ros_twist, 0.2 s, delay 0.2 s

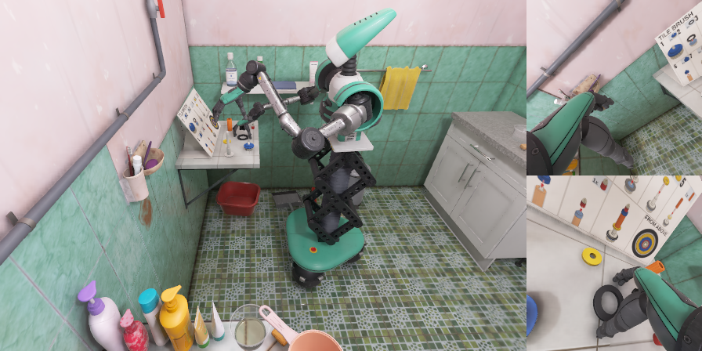R 524 -319 834, 1 -1 -100, 94 -35 1, 91, tips 15 -6 125, 24 99 125, 6 100 125, -10 40 66, -21 39 60. L 537 203 1195, 0 0 -100, -100 0 0, 96, tips 15 12 123, 21 -106 124, 4 -106 125, -13 -107 122, -28 -104 102. Base. Camera 435 1240 1660, -2 -81 -59, -100 2 1

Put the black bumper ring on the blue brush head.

right_twist: {linear: {x: 0.000, y: 0.000, z: 0.000}, angular: {x: 0.00, y: 0.00, z: 0.00}}
right_gripper: {position: 0.083}
right_thumb: {thumb_x: 0.000, thumb_y: 0.023, thumb_z: 0.003}
right_index: {index_x: 0.001, index_y: -0.030, index_z: -0.002}
right_middle: {middle_x: -0.003, middle_y: -0.026, middle_z: -0.001}
right_ring: {ring_x: 0.000, ring_y: 0.000, ring_z: 0.000}
right_little: {little_x: 0.000, little_y: 0.000, little_z: 0.000}
left_twist: {linear: {x: 0.000, y: 0.000, z: 0.000}, angular: {x: 0.00, y: 0.00, z: 0.00}}
left_gripper: {position: 0.096}
left_thumb: {thumb_x: 0.000, thumb_y: 0.000, thumb_z: 0.000}
left_index: {index_x: 0.000, index_y: 0.000, index_z: 0.000}
left_middle: {middle_x: 0.000, middle_y: 0.000, middle_z: 0.000}
left_ring: {ring_x: 0.000, ring_y: 0.000, ring_z: 0.000}
left_little: {little_x: 0.000, little_y: 0.000, little_z: 0.000}
cmd_vel: {linear: {x: 0.000, y: 0.000}, angular: {z: 0.00}}
